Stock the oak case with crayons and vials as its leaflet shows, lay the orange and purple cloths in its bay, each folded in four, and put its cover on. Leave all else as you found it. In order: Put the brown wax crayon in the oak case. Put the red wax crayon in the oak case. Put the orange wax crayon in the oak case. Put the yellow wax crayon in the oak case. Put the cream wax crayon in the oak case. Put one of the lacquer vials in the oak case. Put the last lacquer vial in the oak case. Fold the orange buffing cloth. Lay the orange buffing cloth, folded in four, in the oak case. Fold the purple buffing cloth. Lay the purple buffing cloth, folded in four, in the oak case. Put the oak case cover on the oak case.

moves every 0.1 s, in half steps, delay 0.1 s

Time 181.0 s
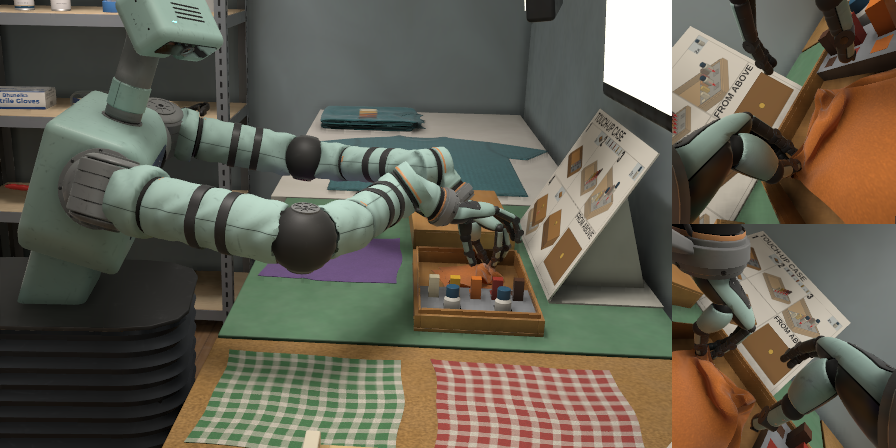C518 R569622586543590510587456523065t513500605i520577605m506578606e490593511 L575637610518598498411517543002t515470604i520455606m505455605e486601663

R471494499495478507500t500509500i500494500m500495500 L510498500t499519500i500479499m500480500
R470492501495478507500t500503500i500497500m500495500 L509492501
R470492501495478507500t500502500 L504482501t500506500m500491500
R471494504494478508500t500499500m500499500 L503472502m500491501
R471496507494480508500t500504499i500497500m500498499 L500456514
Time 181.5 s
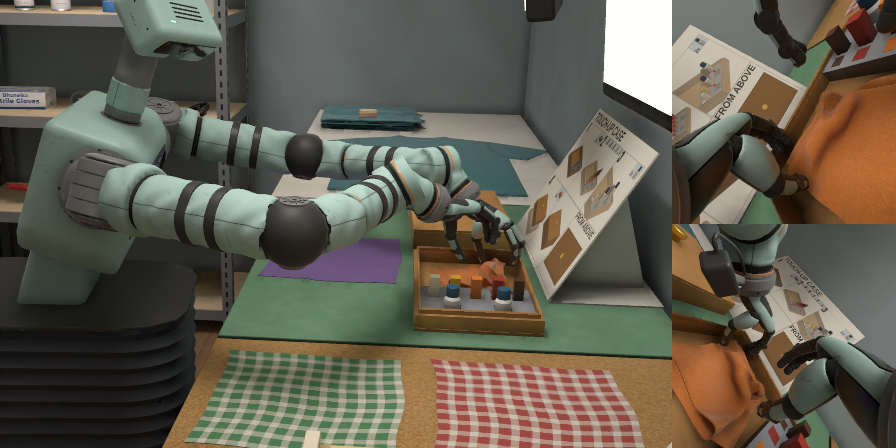C518 R561621585535593513582462542046t513509605i520568605m506568606e487588505 L578635610518598498411517543043t513489604i520433605m505435605e486599659

R469494510495478507500t500502500i500499500m500499500e496480495 L492444529m500498500
R468492511494478505500t500503500i500498500m500497500 L479438537500504500500
R468492514493478507500t500499500i500501500m500501500 L464438541500510503500m500501500
R469494517494478508500t500499500m500501500 L447454544499516504500
R469494520495478507500t500499500 L435474544500520503500
